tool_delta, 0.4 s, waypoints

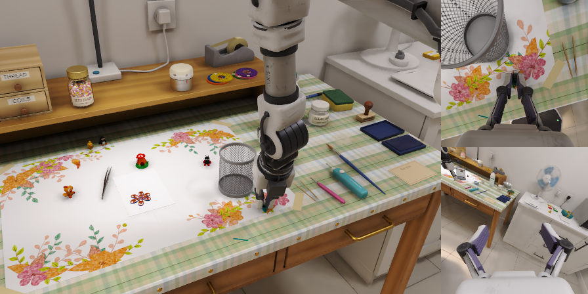R 981 333 537, -65 16 74, 66 -38 65, 96. L 111 571 681, -4 95 32, 99 0 11, 10. Camera 589, 1 54 84, 100 -3 0

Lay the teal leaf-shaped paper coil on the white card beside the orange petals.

R500500500 L510483475499500500498
